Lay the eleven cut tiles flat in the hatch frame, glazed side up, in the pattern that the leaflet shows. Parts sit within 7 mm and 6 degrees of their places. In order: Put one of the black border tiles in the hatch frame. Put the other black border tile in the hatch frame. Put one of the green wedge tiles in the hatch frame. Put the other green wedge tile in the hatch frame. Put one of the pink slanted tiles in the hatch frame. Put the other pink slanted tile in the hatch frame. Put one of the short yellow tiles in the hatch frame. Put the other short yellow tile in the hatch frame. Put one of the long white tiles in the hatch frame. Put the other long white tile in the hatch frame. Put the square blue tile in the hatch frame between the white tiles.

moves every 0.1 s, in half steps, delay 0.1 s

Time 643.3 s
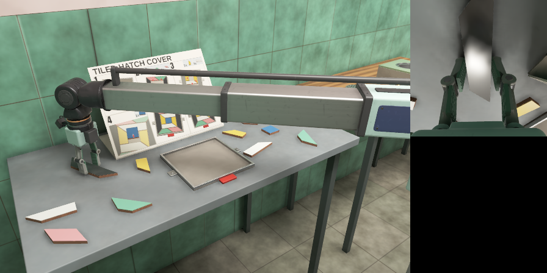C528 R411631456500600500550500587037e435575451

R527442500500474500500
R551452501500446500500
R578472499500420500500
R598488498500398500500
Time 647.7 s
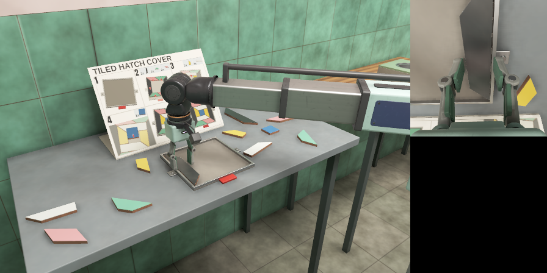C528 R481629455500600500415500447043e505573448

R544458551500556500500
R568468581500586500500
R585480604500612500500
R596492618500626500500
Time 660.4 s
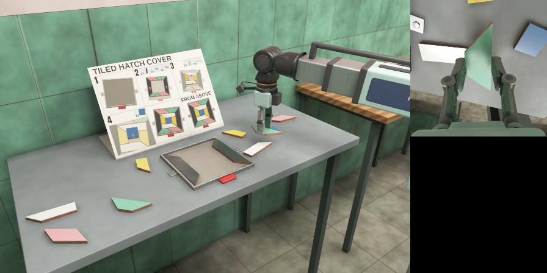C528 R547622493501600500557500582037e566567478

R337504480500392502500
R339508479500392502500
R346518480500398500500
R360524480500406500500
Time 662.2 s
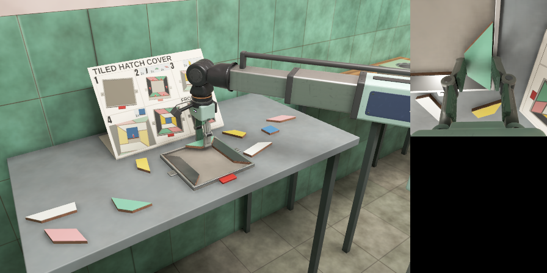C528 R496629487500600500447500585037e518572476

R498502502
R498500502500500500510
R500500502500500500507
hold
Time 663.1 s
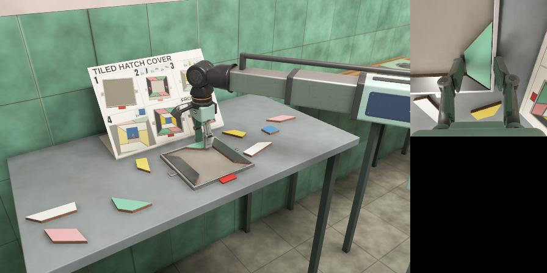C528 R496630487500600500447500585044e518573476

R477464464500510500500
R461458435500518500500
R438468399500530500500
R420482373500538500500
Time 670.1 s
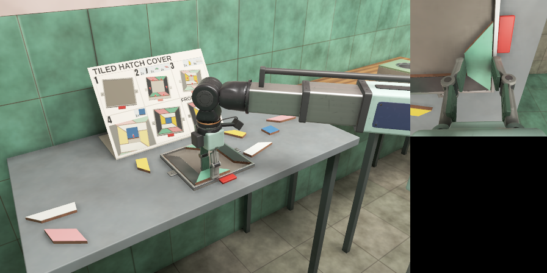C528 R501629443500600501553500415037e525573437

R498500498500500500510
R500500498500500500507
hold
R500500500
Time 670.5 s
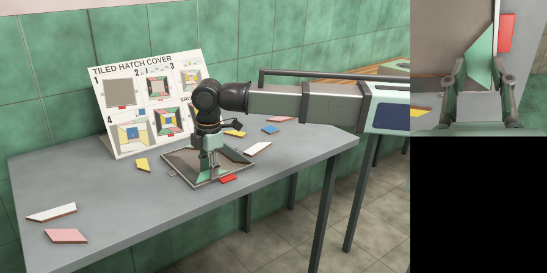C528 R501630443500600500553500415041e525573437

hold
hold
hold
R497490497498498500500
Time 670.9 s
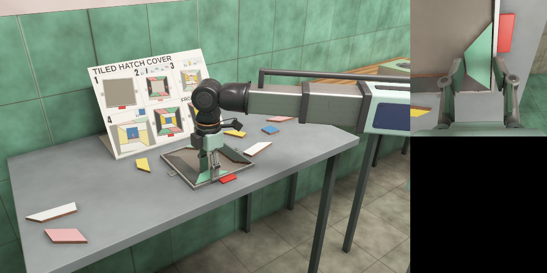C528 R501630443500600501553500415044e525573437

R490478492500490500512
R466464479500470500500
R440460460500446500500
R406468437500418500500
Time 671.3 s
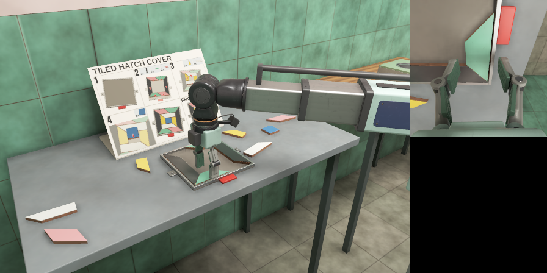C528 R498626440500600500561500421056e523571436

R381482420500394500500
R365492410500380500500
R357498405500374500500
R357500403500372500500
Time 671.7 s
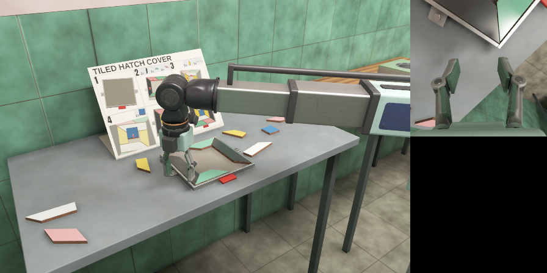C528 R478622427500600500596500471056e505567426

R357500403500372500500
R357500405500372500500
R356500406498370500500
R357504403498370500500
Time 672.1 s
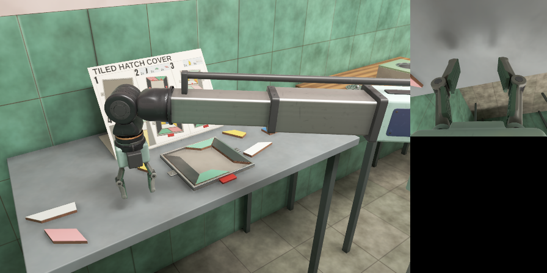C528 R453622411500600501590500544056e481567412

R357510405498372500500
R365520410500378500500
R377526417500388500500
R403526436500412500500
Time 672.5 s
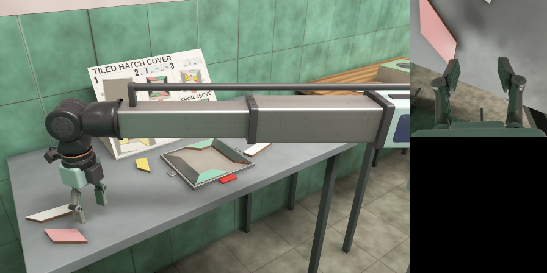C528 R429624395501600500536500593056e457568398

R434520453498440502500
R464510477498468502500
R486504491
R495500497500496500500
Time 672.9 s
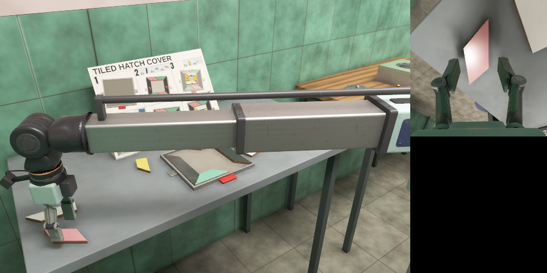C528 R418628388500600500502500600056e443571390

hold
hold
hold
R500508500
R502518500
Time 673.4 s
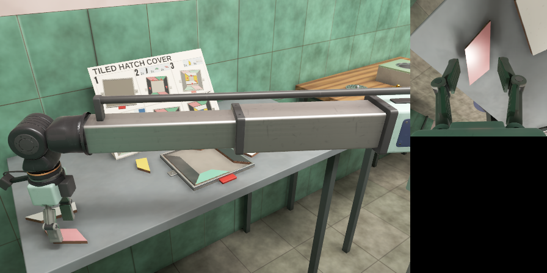C528 R418628387500600500501500600056e443571389

R502522500
R500520500
R500512498
R500508500
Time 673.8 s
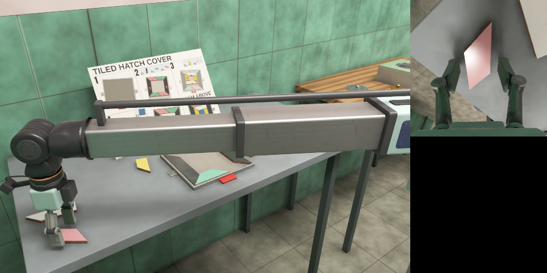C528 R418630387500600500502500600056e443574389

R500504500
R500502500500500500477
hold
hold
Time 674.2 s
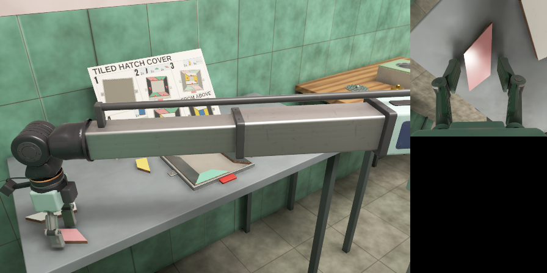C528 R418631387500600500502500600048e443575389

hold
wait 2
R500486500
R500470502
R509450514500496500500
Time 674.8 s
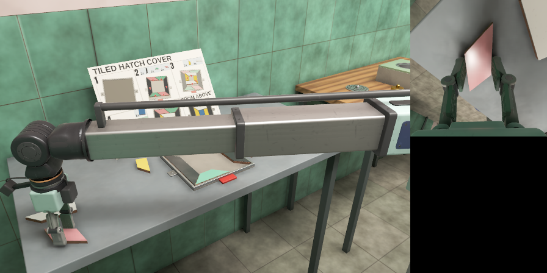C528 R418631387500600500502500600037e443574389

R522442532500494500500
R543454564500488500500
R564474592500482500500
R582490619500478500500
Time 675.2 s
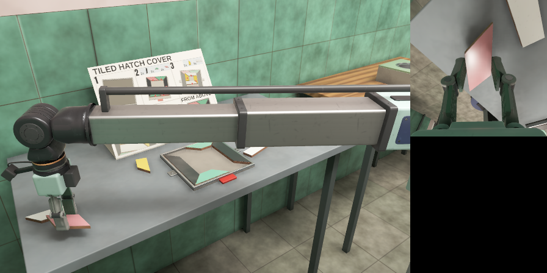C528 R421623392500600500498500600037e446567393

R594496633500476500500
R597498640500474500500
R600498641500474500500
R598500642502474500500
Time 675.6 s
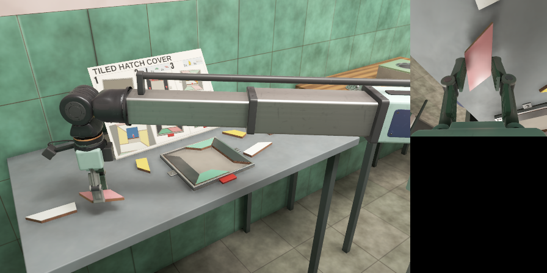C528 R434622410500600500487500599037e461566413

R600500641502474500500
R598500642502472500500
R598500644500472500500
R598502644500474500500
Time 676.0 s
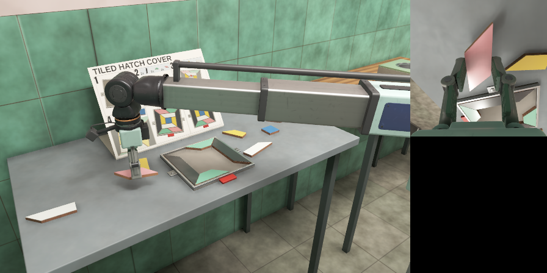C528 R453622437500600500469500595037e478566434

R600508641500474498500
R594518634502476498500
R585524622502476500500
R567524596502482500500
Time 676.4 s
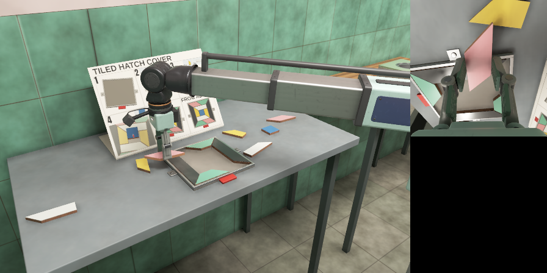C528 R469623462500600499455500589037e493567455

R546518566500488500500
R524512535
hold
hold
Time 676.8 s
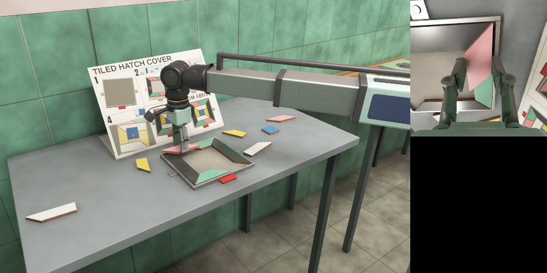C528 R479626475500600500447500585037e502570466

R500500500502500500500
hold
hold
hold
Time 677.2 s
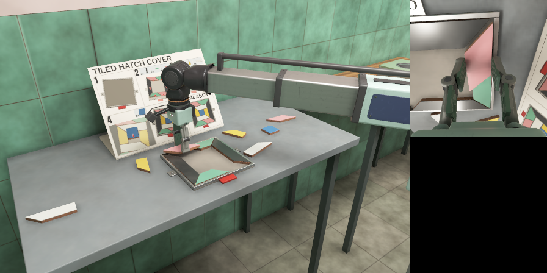C528 R479627476500600500447500585037e502570467

R500504502500498500500
R501510504
R501514504
R500514502
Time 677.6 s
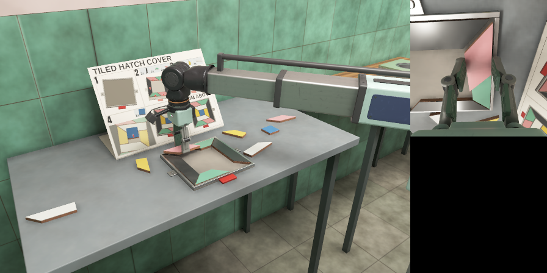C528 R479628476500600500446500584037e502571467

R498510500
R496506501
hold
R498502500500500500510
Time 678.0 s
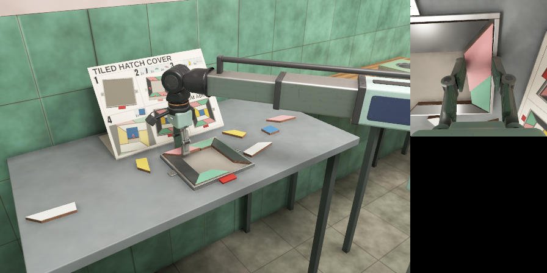C528 R479629476500600500446500584037e502573467

R500500500500500500507
hold
hold
hold
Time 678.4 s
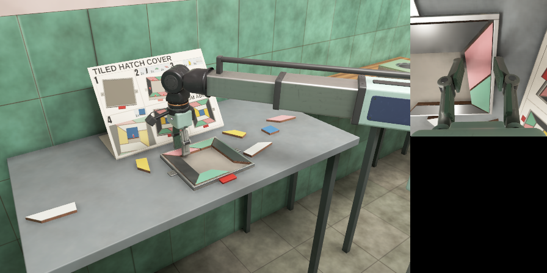C528 R479629476500600500446500584044e502573467

hold
R502490502500502500500
R510480506500508500512
R529466520500528500500
R553460535500552500500
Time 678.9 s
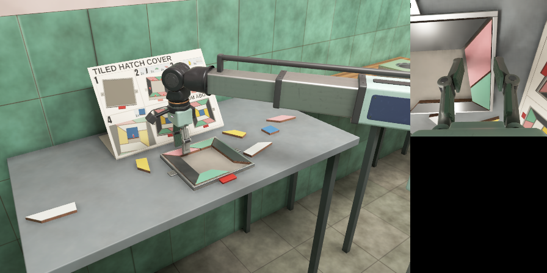C528 R479627477500600500449500586044e502572467

R582468555500580500500
R604482569500602500500
R616494578500616500500
R623498581500622500500
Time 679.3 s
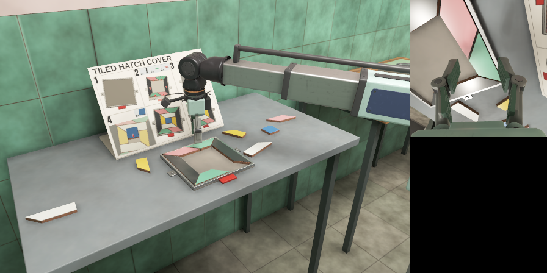C528 R493623486500600500494500600056e513567474

R623500581500624500500
R625500582500624500500
R623500583500624500500
R623500583500626500500
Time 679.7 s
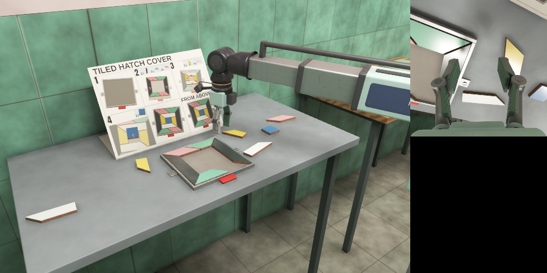C528 R514622500500600500562500579056e533567485

R623500583500626498500
R623500583500624498500
R625500582500624498500
R625500582502624500500
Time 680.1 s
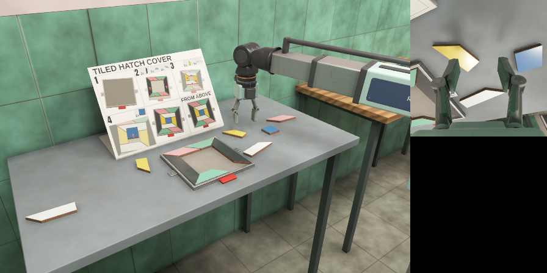C528 R535622514500600499599500517056e552567497

R625504582502624500500
R623510581502624500500
R616518578500618498500
R606524570500608498500
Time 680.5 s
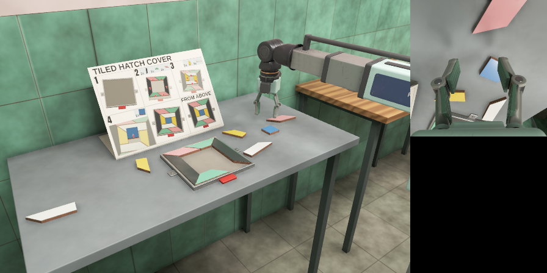C528 R557623528499600500584501446056e571568508

R582524555500584500500
R558520538502560500500
R532512522502532500500
hold
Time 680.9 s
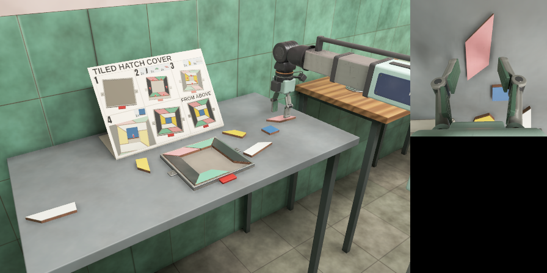C528 R570627537499600500550500413056e584571517

hold
hold
hold
R500510498500502500500
R498518498
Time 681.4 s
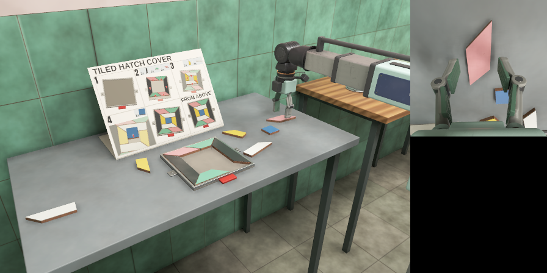C528 R571628538500600500547500412056e585571517

R498522498
R498520500
R500514500
hold
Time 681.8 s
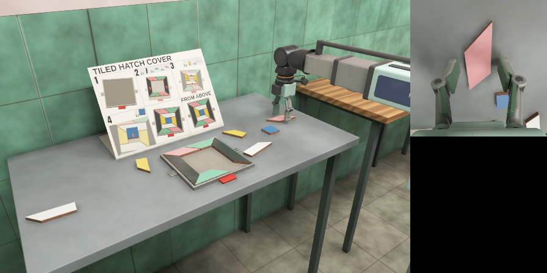C528 R571631538500600500546500411056e585574517

hold
hold
R500500500500500500477
hold
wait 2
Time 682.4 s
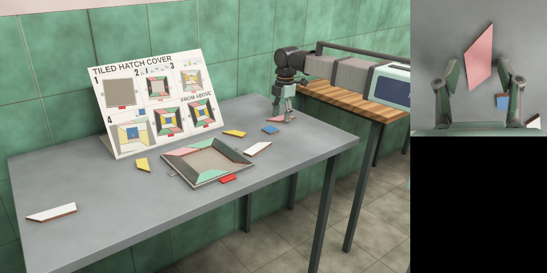C528 R571632538500600500546500411055e585575517

hold
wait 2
R500500500500500500495
hold
hold
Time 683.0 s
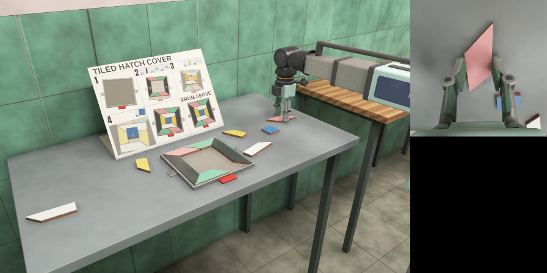C528 R571632538500600500546501411037e585575517

hold
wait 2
R500486500
R500470498
R491452488
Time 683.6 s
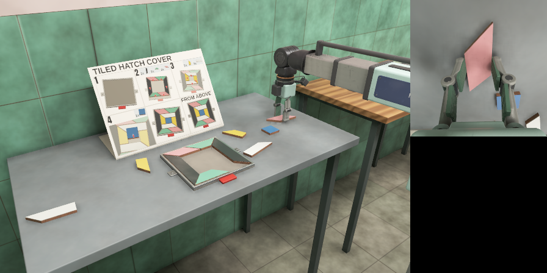C528 R571631538500600500546500411037e585575517

R481442470
R462454439
R443472412500498500500
R427490387498496500500
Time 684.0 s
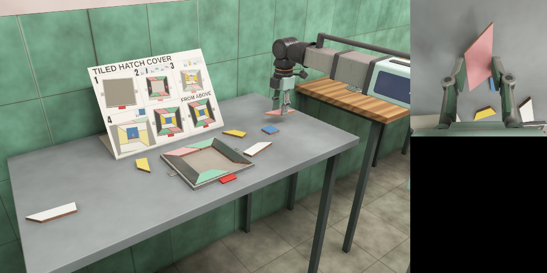C528 R567622532500600501546501411037e583567513

R418498373498496500500
R414500366498496500500
R414500364500496500500
R414500364500496500500
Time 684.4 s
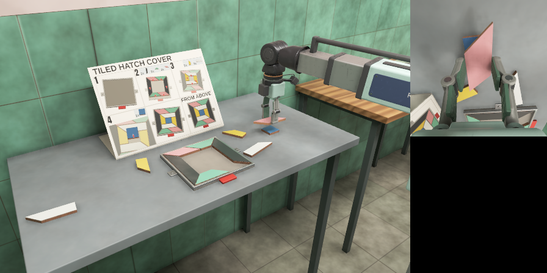C528 R553622510500600500548500413037e573566496

R414500364498496500500
R412500364498496500500
R412500366
R412504364498496500500
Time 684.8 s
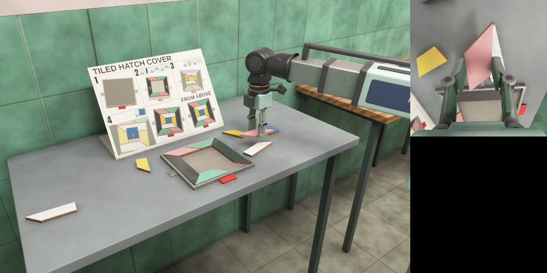C528 R538622487501600500551500414037e560567476

R414508366
R417518371498496502500
R424524382
R440524409
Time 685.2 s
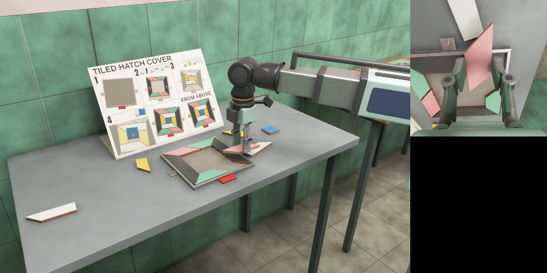C528 R524623465500600500552500415037e548568457

R459518437500498500500
R478510466
hold
hold
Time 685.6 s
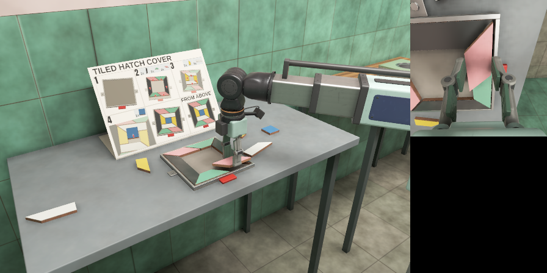C528 R517626454500600501553500415037e541570446

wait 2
R500506500
R500512498500502500500
R500516498
R500514498
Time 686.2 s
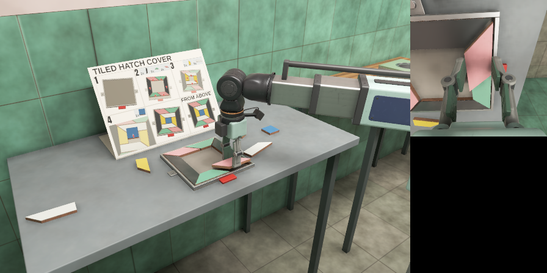C528 R517627454500600500553500415037e540571446

R502510500
hold
R502502500
R502500500500500500510
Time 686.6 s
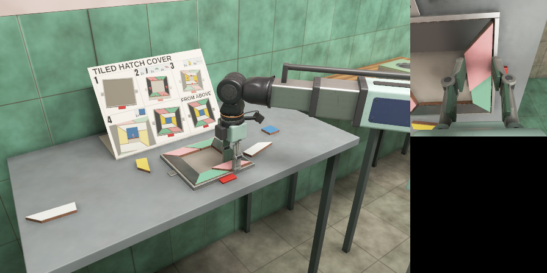C528 R517629453500600500552500415037e541573445

R500500500500500500507
R500500500
hold
hold
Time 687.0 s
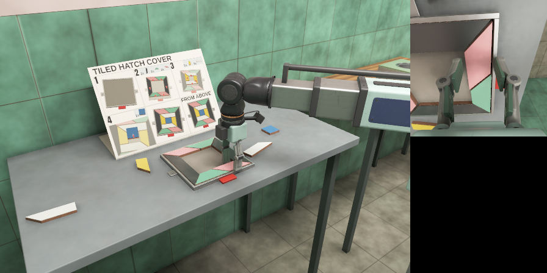C528 R517629453500600500552500415044e541573445

hold
R496490501500498500500
R488478501500492500508
R462466505500478500500
R430462506500462500500
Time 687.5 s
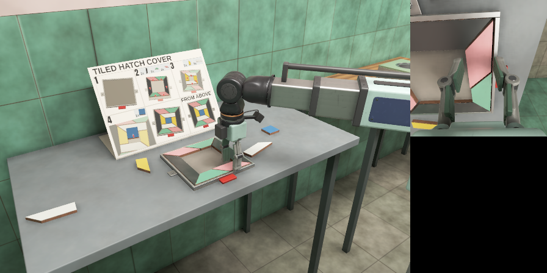C528 R517629454500600500553500415044e540572446

R390470511500440500500
R361480513500424500500
R343492515500412500500
R336498517500408500500
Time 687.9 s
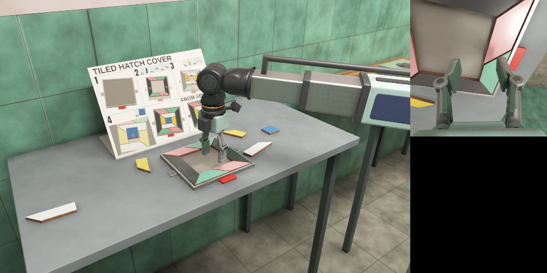C528 R501623455500600500576500435052e525567448

R333506515500406500500
R334510517500408500500
R341518516500412500500
R356524514498420500500
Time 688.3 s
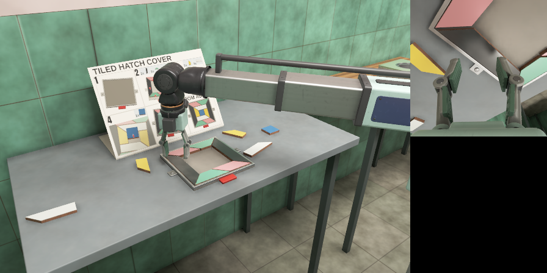C528 R476623457500600500598500478052e497567451

R387524509498436500500
R424520507500456502500
R460512503500476502500
hold
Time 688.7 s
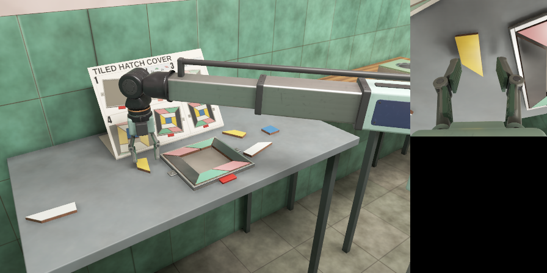C528 R453626460501600500598499522052e476571454

hold
hold
R498508502
R499518504500500500500
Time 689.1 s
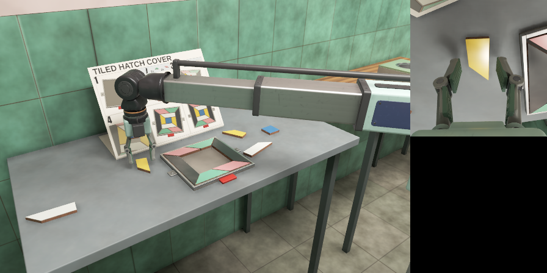C528 R450628460500600500596500529052e474571454

R499522504
R498518502
R500512500
R500508500
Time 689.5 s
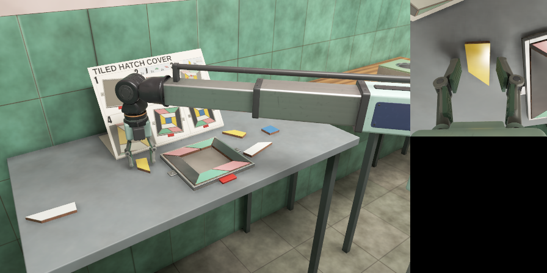C528 R449631460500600500596500529052e474574454

hold
hold
R500500500500500500478
hold
hold
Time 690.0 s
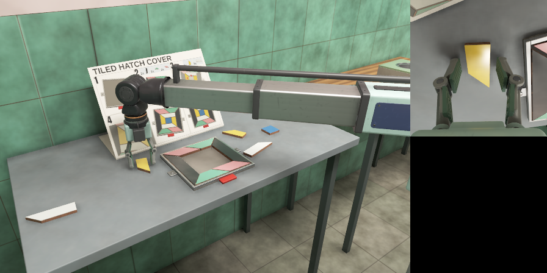C528 R450631460500600500596500529052e474575454

hold
hold
hold
R500500500500500500496
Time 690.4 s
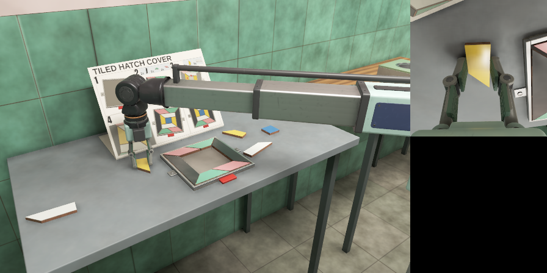C528 R450631460500600500596500529033e474575454

hold
hold
R500486500
R502470502
R515452503500498500500
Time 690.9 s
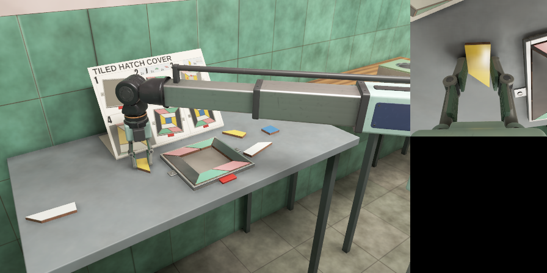C528 R449631460500600500596500529033e474574454

R536444504500496500500
R572454510500490500500
R606472515500486500500
R635488518500482500500
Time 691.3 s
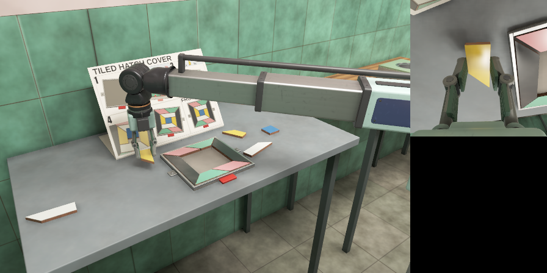C528 R455623461500600500595500531033e479567455

R652496519500480500500
R661504521500480500500
R661510521500480498500
R654518520500480498500
